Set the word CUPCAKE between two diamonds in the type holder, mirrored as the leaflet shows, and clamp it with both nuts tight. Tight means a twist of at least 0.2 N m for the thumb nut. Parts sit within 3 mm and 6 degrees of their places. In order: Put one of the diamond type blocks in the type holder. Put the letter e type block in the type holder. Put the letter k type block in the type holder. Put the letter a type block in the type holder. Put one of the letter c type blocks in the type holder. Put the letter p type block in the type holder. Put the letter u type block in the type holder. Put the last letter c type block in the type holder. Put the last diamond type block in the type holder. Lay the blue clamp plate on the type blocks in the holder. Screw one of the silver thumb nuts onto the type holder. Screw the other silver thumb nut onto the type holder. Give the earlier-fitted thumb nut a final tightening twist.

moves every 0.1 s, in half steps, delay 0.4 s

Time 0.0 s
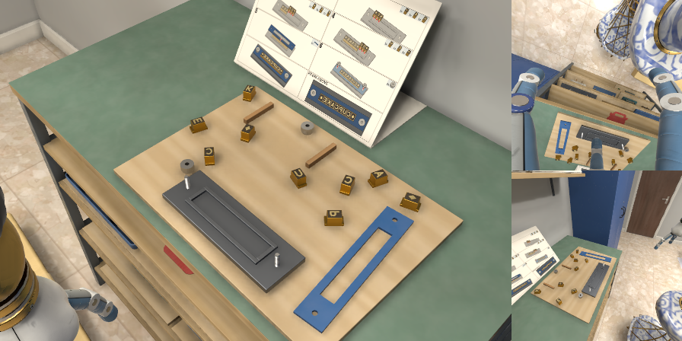C546 R450627303500600500443500582142t500418647i571541647m429541647e370557299

hold
B502500500
B508501500
B517503500
B525504500
B532505500
B538505500
B544506500
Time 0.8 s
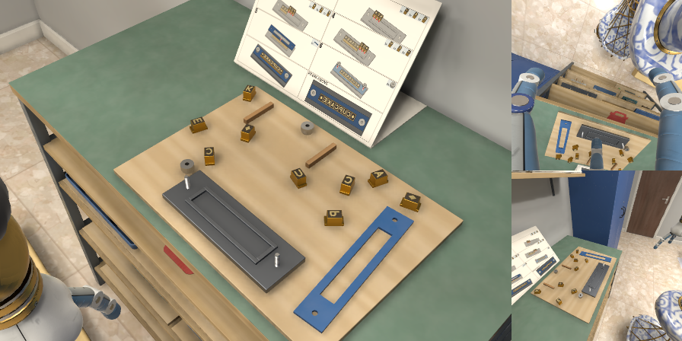C546 R452627305500600500443500582142t500418647i571541647m429541647e371557299

B548507500
B549507500
B548507500
B547507500
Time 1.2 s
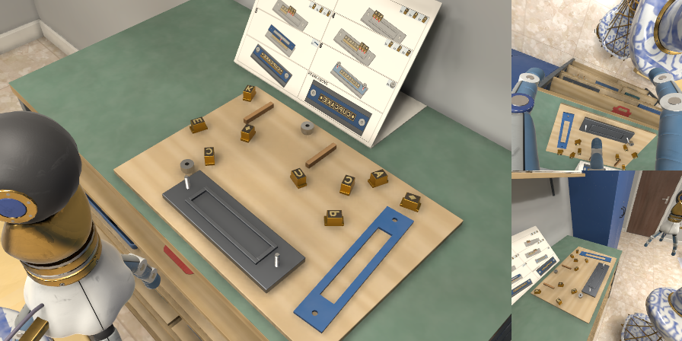C546 R462627315500600500443500582142t500418647i571541647m429541647e380557308

B544506500
B540505500
B533505500
B526504500
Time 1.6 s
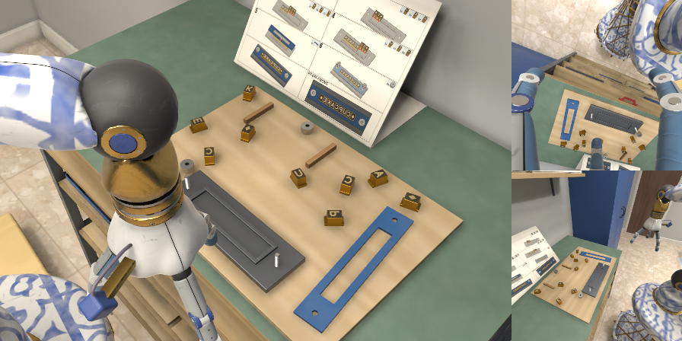C546 R477627328500600500443500582142t500418647i571541647m429541647e395557322

B518503500
hold
hold
hold
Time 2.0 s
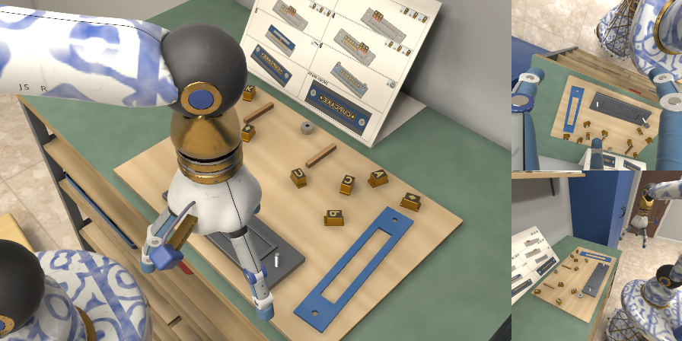C546 R489627339500600500443500582142t500418647i571541647m429541647e407557334

hold
hold
hold
hold
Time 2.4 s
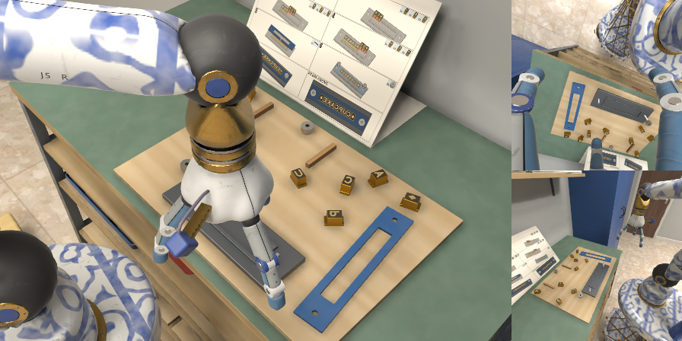C546 R491627341500600500443500582142t500418647i571541647m429541647e411557337

hold
hold
hold
hold
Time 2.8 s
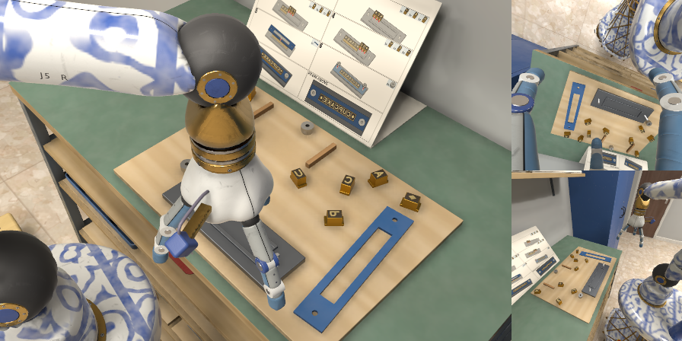C546 R491627342500600500443500582142t500418647i571541647m429541647e411557337

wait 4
Rt500502500i497498500m503498500
Rt500503500i495497501m505497501
Rt500513504i482490505m518490505
Rt500514504i482490505m518490505
Rt500512503i482490503m518490503
Rt500507501i482490502m518490502
Rt500506500i482490500m518490500
Rt500506500i482490499m518490499
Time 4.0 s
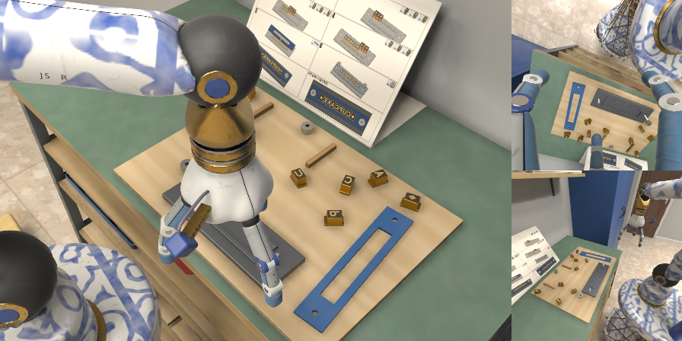C546 R491627342500600500443500582124t500427649i560534650m440534650e411557337

Rt500507499i483490497m517490497
Rt500509499i483490496m517490496
Rt500510498i485491496m515491496
Rt500510497i489493497m511493497
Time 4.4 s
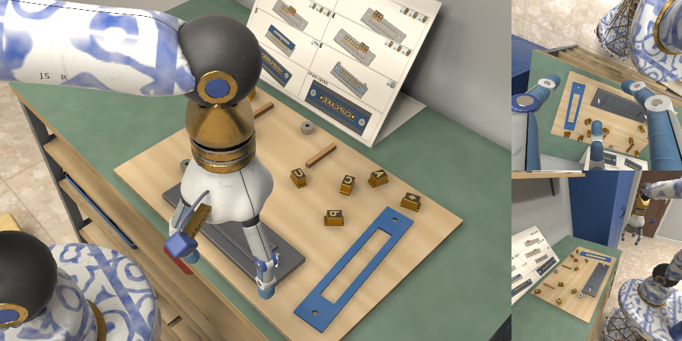C546 R491627342500600500443500582083t500438651i537522652m463522652e411557337

R500500503t500509497i494496498m506496498
R500506513500504500500
R500514528500508500500
R502530566500518500500
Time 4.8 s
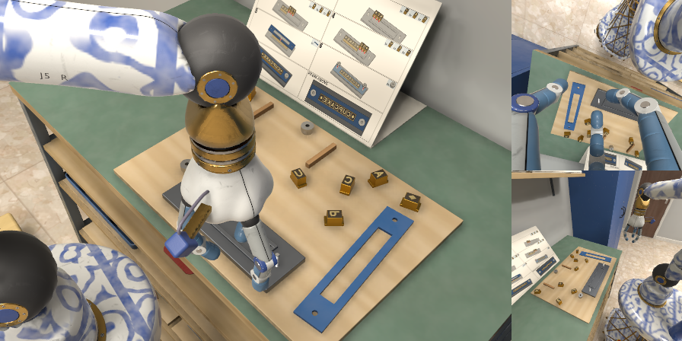C546 R491627342500600500443500582044t500450649i517510648m483510648e411557337

R502544602500526500500
R502556628500532500500
R503560635502536499500
R502562638503536500500
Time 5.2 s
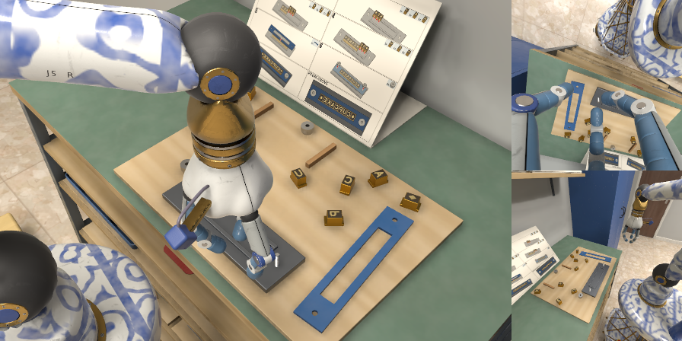C546 R491630346500600499446501584034t500457647i514508647m486508647e411557337

R501560639503536500500
R501560639503536500500
R501562639504536499500
R502562638504536499500
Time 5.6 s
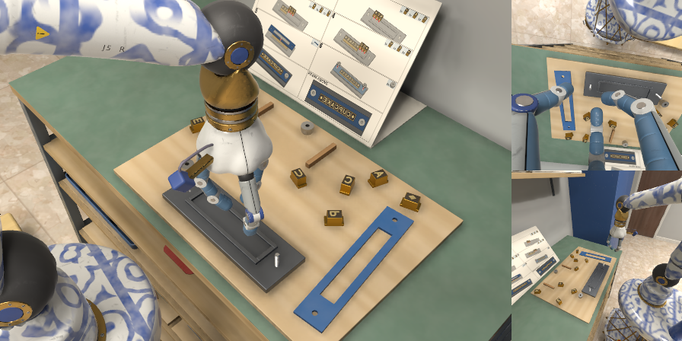C546 R492641372500600498468502595034t500457647i514508647m486508647e419556341

R504560640503536500500
R504562640502536499500
R502562641503536497500
R501558639504536499500
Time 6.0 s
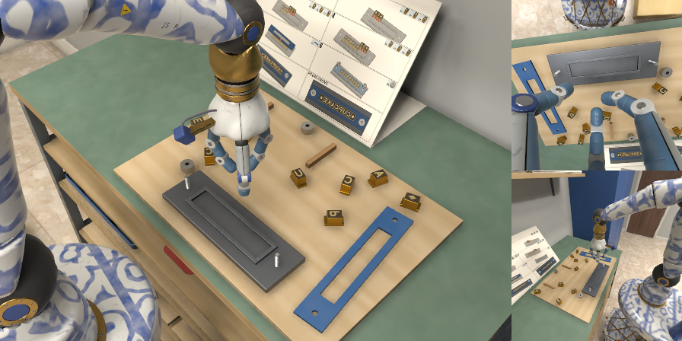C546 R493654401500600499493501600034t500457647i514508647m486508647e436557351

R502552638504536499500
R503540632502536499500
R503530620502532499500
R503536586503522497500
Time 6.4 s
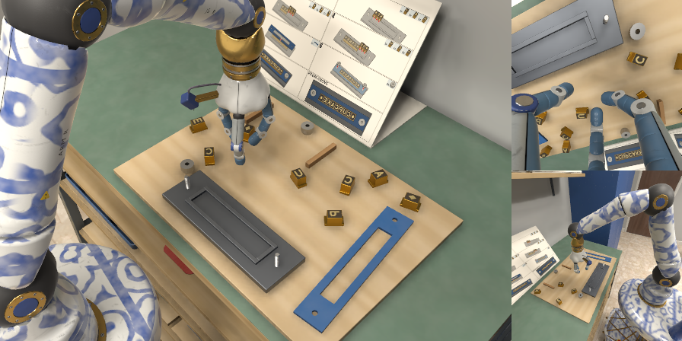C546 R494667430500600498519502598034t500457647i514508647m486508647e453566368

R504546549503512497500
R504532520504506499500
R501512507
R500500500502500499500
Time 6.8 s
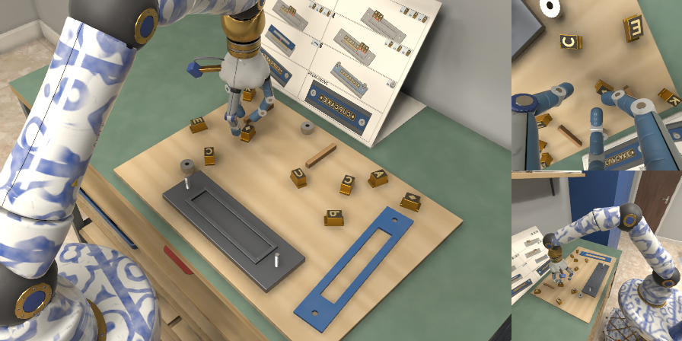C546 R494675456499600498542502591034t500457647i514508647m486508647e460580389

hold
R502500499
R507504499
R511508501
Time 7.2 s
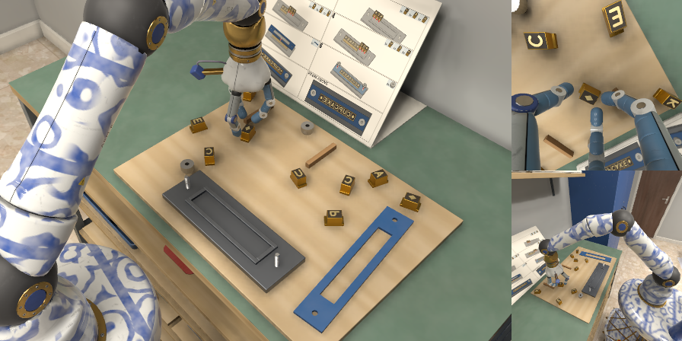C546 R494681461500600500545500589034t500457647i514508647m486508647e461586394

R507520502
R503528500
R500520500
hold
